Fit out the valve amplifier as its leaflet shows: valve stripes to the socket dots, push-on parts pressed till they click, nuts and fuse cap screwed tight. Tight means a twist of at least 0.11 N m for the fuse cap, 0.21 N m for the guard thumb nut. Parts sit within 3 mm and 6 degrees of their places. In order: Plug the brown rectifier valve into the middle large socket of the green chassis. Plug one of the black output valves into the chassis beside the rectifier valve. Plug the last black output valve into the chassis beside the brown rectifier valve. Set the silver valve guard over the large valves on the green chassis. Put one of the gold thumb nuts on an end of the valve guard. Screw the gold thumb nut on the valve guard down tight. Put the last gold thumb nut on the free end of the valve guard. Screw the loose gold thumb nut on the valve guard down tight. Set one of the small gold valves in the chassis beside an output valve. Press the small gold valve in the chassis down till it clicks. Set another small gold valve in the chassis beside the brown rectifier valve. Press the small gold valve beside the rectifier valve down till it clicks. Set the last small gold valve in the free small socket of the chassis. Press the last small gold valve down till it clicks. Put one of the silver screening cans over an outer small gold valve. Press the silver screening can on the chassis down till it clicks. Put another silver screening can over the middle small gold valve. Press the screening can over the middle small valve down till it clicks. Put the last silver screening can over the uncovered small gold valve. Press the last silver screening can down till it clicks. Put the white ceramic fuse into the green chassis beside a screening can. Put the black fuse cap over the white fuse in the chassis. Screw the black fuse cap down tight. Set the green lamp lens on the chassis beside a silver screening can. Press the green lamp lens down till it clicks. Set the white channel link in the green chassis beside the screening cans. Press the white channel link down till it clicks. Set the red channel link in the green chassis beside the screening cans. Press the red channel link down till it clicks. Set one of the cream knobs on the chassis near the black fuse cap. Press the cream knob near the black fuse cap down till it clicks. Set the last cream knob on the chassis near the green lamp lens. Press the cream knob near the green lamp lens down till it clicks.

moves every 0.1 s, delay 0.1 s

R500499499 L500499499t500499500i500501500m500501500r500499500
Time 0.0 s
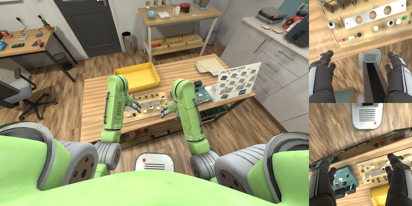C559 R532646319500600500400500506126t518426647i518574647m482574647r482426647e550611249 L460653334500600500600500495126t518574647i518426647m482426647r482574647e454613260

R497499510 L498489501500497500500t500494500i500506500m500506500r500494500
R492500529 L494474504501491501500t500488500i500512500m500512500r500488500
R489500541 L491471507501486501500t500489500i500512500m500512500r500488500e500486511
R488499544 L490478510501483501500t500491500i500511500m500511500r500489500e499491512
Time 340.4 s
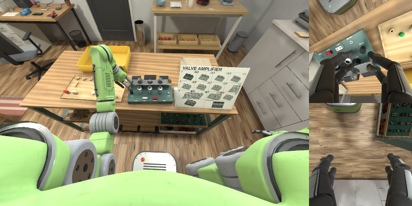C559 R652650273500600500502500600126t518426647i518574647m482574647r482426647e582614253 L457631366522597512413514547034t518525647i518475646m482475647r482524646e449605291

L490499502496483498500
L490499502496482498500
L490500502496482498500
L490499502496482498500
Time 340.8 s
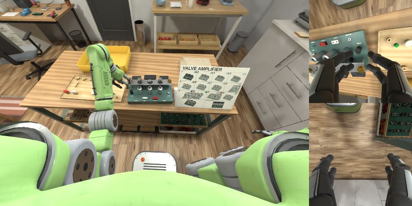C559 R652650273500600500502500600126t518426647i518574647m482574647r482426647e582614253 L453631368521597511404519522034t518525647i518475646m482475647r482524646e447605292

L490499502496482497500
L490499502496483497500
L490500502496483498500
L490500502496482498500
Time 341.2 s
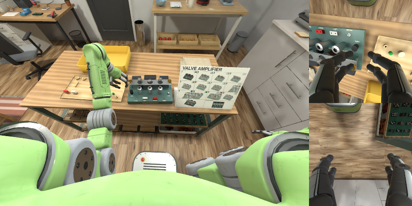C559 R652650273500600500502500600126t518426647i518574647m482574647r482426647e582614253 L449631369522597511403523494034t518525647i518475646m482475647r482524646e445604294

L490500502496482498500
L491499502496482498500
L491499502496482498500
L490500502496482498500
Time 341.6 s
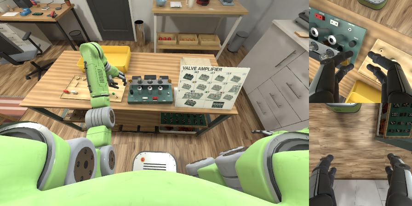C559 R652650272500600500502500600126t518426647i518574647m482574647r482426647e582614253 L445631370522597510409524467034t518525647i518475646m482475647r482524646e444604296

L490501503496483498500
L490501502496483498500
L490501502496482498500
L490503502496482498500
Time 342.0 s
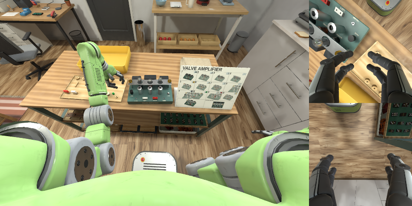C559 R652650272500600500502500600126t518426647i518574647m482574647r482426647e582614253 L441631372522597510422524442034t518525647i518475646m482475647r482524646e442603298

L490503502496482498500
L491503502496482498500
L491504502496483498500
L490505502496483499500
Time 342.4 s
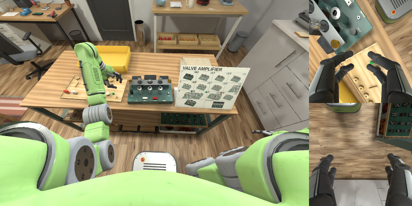C559 R652650272500600500502500600126t518426647i518574647m482574647r482426647e582613253 L437633373523597509442521422034t518525647i518475646m482475647r482524646e440604299

L490506502496482499500
L490506502496482498500
L491507502496482498500
L491507502496482498500
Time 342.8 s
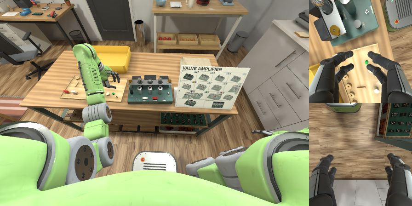C559 R652650272500600500502500600126t518426647i518574647m482574647r482426647e582613252 L433636375522597509465516408034t518525647i518475646m482475647r482524646e438606301

L490507502496482498500
L490507502496483498500
L491508502496483499500
L491509502496482499500
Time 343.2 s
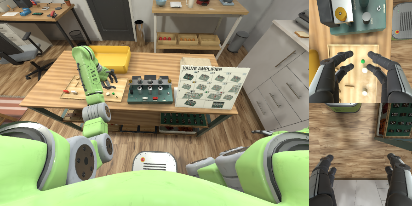C559 R652650272500600500502500600126t518426647i518574647m482574647r482426647e582613252 L429639376523597508491510401034t518525647i518475646m482475647r482524646e435608303

L490510502496482498500
L490514502496482498500
L491520502496483499500
L493529501497486499500
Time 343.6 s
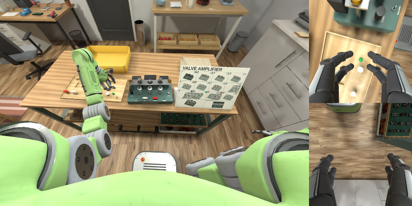C559 R652650272500600500502500600126t518426647i518574647m482574647r482426647e582613252 L425644378523597508519503402034t518525647i518475646m482475647r482524646e433612305

L494532500499490499500
L497521500500495500500
L499507499
hold
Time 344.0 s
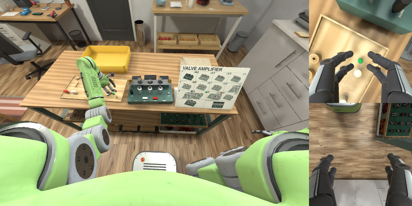C559 R652649272500600500502500600126t518426647i518574647m482574647r482426647e583613252 L423656378523597508534500406034t518525647i518475646m482475647r482524646e433618304

hold
hold
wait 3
L501499499
hold
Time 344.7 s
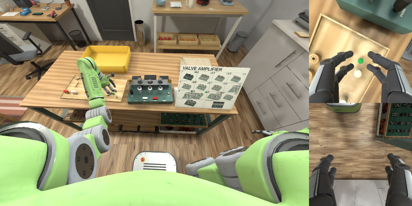C559 R652649272500600500502500600126t518426647i518574647m482574647r482426647e582613252 L423656378523597508534500406034t518525647i518475646m482475647r482524646e433619304

hold
hold
L500508499t500498500i500501500m500502500r500499500
L501516499t500494498i500507498m500508498r500493498
